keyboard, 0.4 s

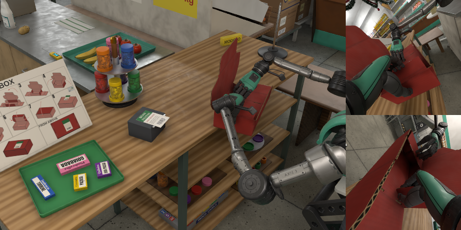R 308 911 1410, -44 89 8, -44 -14 -89, 0, tips 17 33 123, 21 48 125, 4 44 124, -12 45 121, -28 49 109. L 257 858 1220, 15 93 32, -38 36 -85, 69, tips 15 -4 124, 21 -88 125, 4 -88 125, -13 -88 121, -27 -90 109. Base. Camera 1820, 0 58 82, 100 1 0

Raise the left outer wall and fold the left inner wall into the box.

L> a5 f8 w3 k6 e1 j3 x13 thumb 0 -8 0 index 0 6 0 middle 0 2 0 ring 0 8 0 little 0 7 0
